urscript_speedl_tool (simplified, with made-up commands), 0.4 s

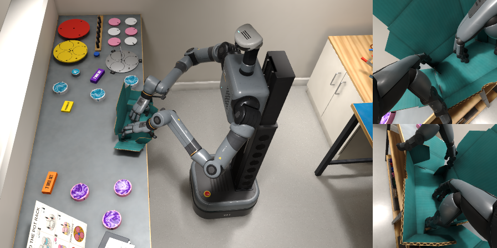R -170 1539 1235, -1 100 0, -65 0 -76, 59, tips 16 8 123, 27 84 124, 6 83 124, -16 84 121. L -167 1503 1090, -8 100 0, 99 8 -11, 96, tips 17 33 110, 32 -129 108, 6 -135 106, -20 -130 105. Base. Camera 2408, 4 79 62, 100 -5 0

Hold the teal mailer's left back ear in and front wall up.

right: speedl(in_tool([0.000, 0.000, 0.000, 0.00, 0.00, 0.00]), a=5)
right: rq_move(103)
right: set_thumb([0.000, 0.000, 0.000])
right: set_index([0.000, 0.000, 0.000])
right: set_middle([0.000, 0.000, 0.000])
right: set_ring([0.000, 0.000, 0.000])
left: speedl(in_tool([0.000, 0.000, 0.000, 0.00, 0.00, 0.00]), a=5)
left: rq_move(0)
left: set_thumb([0.007, -0.065, 0.021])
left: set_index([0.000, 0.000, 0.000])
left: set_middle([0.000, 0.000, 0.000])
left: set_ring([0.000, 0.000, 0.000])
set_base([0.000, 0.000, 0.002])
